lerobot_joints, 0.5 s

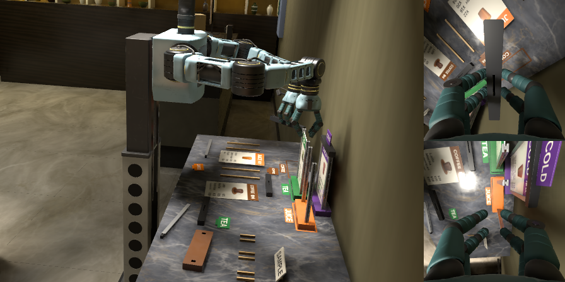R joints 91 41 -90 95 -91 89 -124, 507 -161 319, 4 0 -100, 100 -2 4, 20, tips 18 -18 131, 19 18 131, -19 18 131, -19 -18 131. L joints 77 57 -89 92 92 -82 -97, 475 276 222, -12 -11 -99, 65 74 -16, 17, tips 18 16 130, 19 -17 131, -19 -17 131, -19 17 131. Torso joints 792. Base. Camera 322 -1623 782, -9 94 -34, 99 11 5
{"right_j1.pos": 91.3, "right_j2.pos": 40.8, "right_j3.pos": -89.9, "right_j4.pos": 95.4, "right_j5.pos": -90.7, "right_j6.pos": 89.4, "right_j7.pos": -124.2, "right_grip.pos": 18, "right_thumb_x.pos": 18.4, "right_thumb_y.pos": -18.2, "right_thumb_z.pos": 131.0, "right_index_x.pos": 18.6, "right_index_y.pos": 17.7, "right_index_z.pos": 131.1, "right_middle_x.pos": -18.6, "right_middle_y.pos": 17.7, "right_middle_z.pos": 131.0, "right_ring_x.pos": -18.6, "right_ring_y.pos": -18.3, "right_ring_z.pos": 131.4, "left_j1.pos": 77.5, "left_j2.pos": 57.2, "left_j3.pos": -89.0, "left_j4.pos": 92.3, "left_j5.pos": 91.9, "left_j6.pos": -82.5, "left_j7.pos": -97.2, "left_grip.pos": 15, "left_thumb_x.pos": 18.5, "left_thumb_y.pos": 16.0, "left_thumb_z.pos": 130.1, "left_index_x.pos": 18.6, "left_index_y.pos": -17.3, "left_index_z.pos": 130.8, "left_middle_x.pos": -18.6, "left_middle_y.pos": -16.8, "left_middle_z.pos": 130.9, "left_ring_x.pos": -18.6, "left_ring_y.pos": 16.7, "left_ring_z.pos": 130.5, "t1.pos": 792.5, "forward.pos": 0.0, "left.pos": 0.0, "turn_left.pos": 0.0}

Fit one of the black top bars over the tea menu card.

{"right_j1.pos": 90.8, "right_j2.pos": 40.9, "right_j3.pos": -90.2, "right_j4.pos": 95.5, "right_j5.pos": -91.1, "right_j6.pos": 88.8, "right_j7.pos": -124.1, "right_grip.pos": 18, "right_thumb_x.pos": 18.4, "right_thumb_y.pos": -17.3, "right_thumb_z.pos": 131.2, "right_index_x.pos": 18.6, "right_index_y.pos": 17.6, "right_index_z.pos": 131.1, "right_middle_x.pos": -18.6, "right_middle_y.pos": 18.2, "right_middle_z.pos": 131.3, "right_ring_x.pos": -18.6, "right_ring_y.pos": -18.2, "right_ring_z.pos": 131.5, "left_j1.pos": 84.9, "left_j2.pos": 39.0, "left_j3.pos": -86.3, "left_j4.pos": 93.3, "left_j5.pos": 93.3, "left_j6.pos": -89.9, "left_j7.pos": -108.7, "left_grip.pos": 2, "left_thumb_x.pos": 18.5, "left_thumb_y.pos": -6.9, "left_thumb_z.pos": 119.1, "left_index_x.pos": 18.6, "left_index_y.pos": 18.1, "left_index_z.pos": 108.8, "left_middle_x.pos": -18.6, "left_middle_y.pos": 18.7, "left_middle_z.pos": 109.0, "left_ring_x.pos": -18.6, "left_ring_y.pos": -18.0, "left_ring_z.pos": 109.6, "t1.pos": 797.4, "forward.pos": 0.0, "left.pos": 0.0, "turn_left.pos": 0.0}
